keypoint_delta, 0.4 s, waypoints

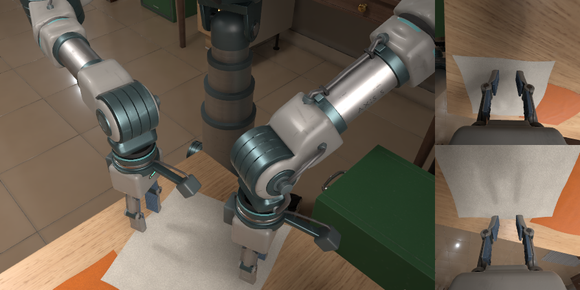R -120 551 425, -1 100 0, -44 0 -90, 34. L 58 550 332, 0 100 0, -45 0 -89, 34. Base. Camera 1364, 0 68 73, 100 0 0

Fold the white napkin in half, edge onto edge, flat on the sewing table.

R507538502501501500500501501 L507539504498499500499500499 B500500500
